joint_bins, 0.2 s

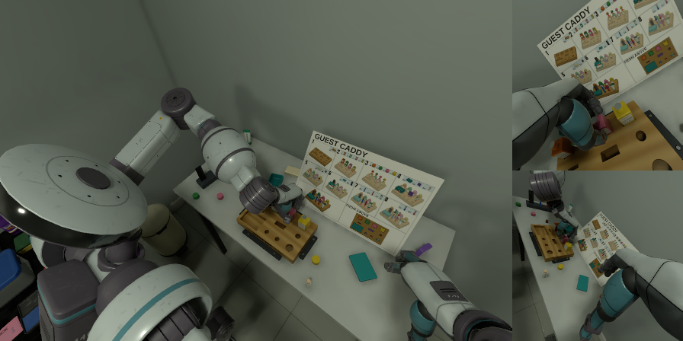R joints 26 69 59 116 103 -105 -14, 454 -562 1063, 0 1 -100, 83 56 1, 119, tips 21 -14 152, 30 130 154, 6 130 155. L joints 140 10 -99 119 63 -91 111, 589 -186 886, 2 1 -100, -100 1 -2, 39, tips 21 -28 153, 34 -87 154, 9 -88 154. Torso joints 278. Camera 221 -454 1634, 45 50 -74, 63 -76 -13

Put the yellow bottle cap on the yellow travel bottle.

128 128 128 127 128 128 127 255 128 128 128 128 128 128 128 128 128 133 125 137 126 137 123 125 106 128 128 128 128 127 128 128 128 128 128
